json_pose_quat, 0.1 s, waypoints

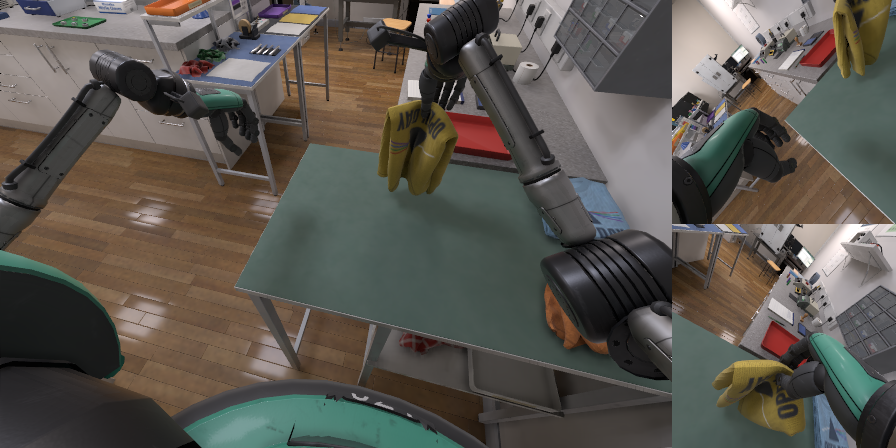R 627 -17 1152, 17 -2 -98, 98 -7 17, 1, tips 15 41 123, 21 58 125, 4 57 125, -12 52 122, -28 54 110. L 498 330 1103, 16 -6 -98, -93 32 -17, 27, tips 15 -26 125, 21 -67 125, 4 -68 125, -13 -68 121, -28 -70 109. Base. Head 15 50. Camera 83 20 1430, 61 17 -78, 26 -97 -1
{"right": {"position": [0.627, -0.017, 1.152], "rotation": [0.067, 0.728, 0.680, 0.056], "gripper": 0.001, "thumb": [0.015, 0.041, 0.123], "index": [0.021, 0.058, 0.125], "middle": [0.004, 0.057, 0.125], "ring": [-0.012, 0.052, 0.122], "little": [-0.028, 0.054, 0.110]}, "left": {"position": [0.498, 0.330, 1.103], "rotation": [0.049, -0.577, 0.812, -0.073], "gripper": 0.027, "thumb": [0.015, -0.026, 0.125], "index": [0.021, -0.067, 0.125], "middle": [0.004, -0.068, 0.125], "ring": [-0.013, -0.068, 0.121], "little": [-0.028, -0.070, 0.109]}, "base": [0.000, 0.000, 0.000], "head": [0.263, 0.872]}

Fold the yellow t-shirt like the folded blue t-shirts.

{"right": {"position": [0.640, -0.040, 1.169], "rotation": [0.023, 0.785, 0.610, 0.104], "gripper": 0.000, "thumb": [0.018, 0.066, 0.110], "index": [0.020, 0.042, 0.119], "middle": [0.005, 0.050, 0.122], "little": [-0.027, 0.054, 0.110]}, "left": {"position": [0.499, 0.330, 1.103], "thumb": [0.015, -0.025, 0.125], "ring": [-0.013, -0.067, 0.121], "little": [-0.027, -0.069, 0.109]}, "head": [0.256, 0.872]}
